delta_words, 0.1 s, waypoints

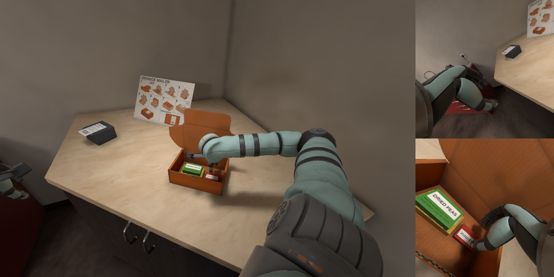R 42 484 495, 0 100 0, 26 0 97, 45, tips 12 9 105, 18 67 106, 3 67 106. L -397 300 227, -3 95 32, 77 23 -60, 37, tips 13 -14 105, 18 -63 106, 3 -64 105. Base. Head -48 32. Camera 557, 2 57 82, 100 -4 0

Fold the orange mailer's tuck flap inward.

R up 70 near 1 tipaway 0 open 10t500495500i500506500m500506500 L right 11 up 66 near 9 tipaway 9 cw 2 tipleft 1 close 5t500498500i500501500m500501499 B500500500 E502501
